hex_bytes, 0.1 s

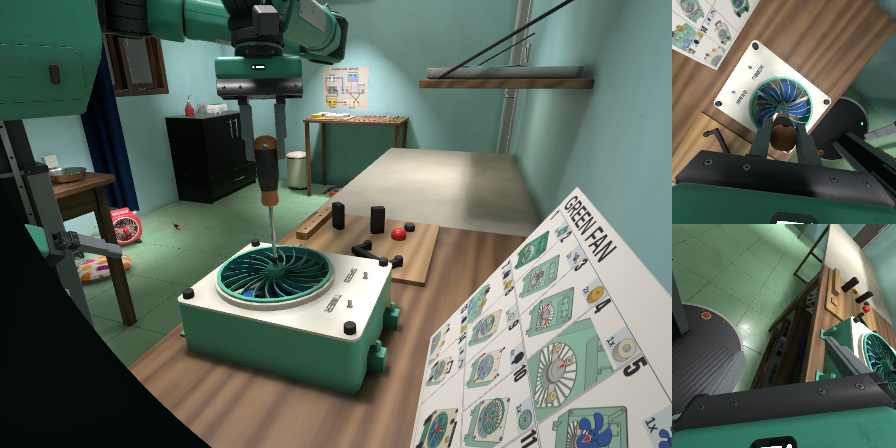R -399 290 523, 36 57 74, 79 -61 9, 110. L -99 100 527, 3 98 -19, -99 1 -12, 31. Base. Camera 1153, 0 37 93, 100 1 0

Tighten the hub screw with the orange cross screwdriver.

8008008008008008000007FF8058007E27F78CACD2800800800
